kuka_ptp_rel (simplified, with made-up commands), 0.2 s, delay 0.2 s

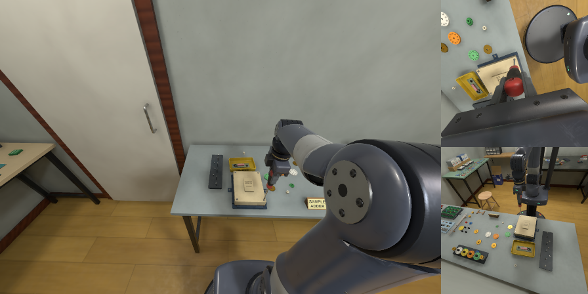R joints 8 11 97 0 71 84, 407 -50 1030, 1 0 -100, -100 4 -1, 31. Torso joints 469. Base. Camera 26 155 1505, 77 1 -64, 2 -100 0

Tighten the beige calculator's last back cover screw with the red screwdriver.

PTP_REL {A1 0.04, A2 0.14, A3 -0.17, A4 0.11, A5 0.07, A6 -25.18}
GRIP(21.3)
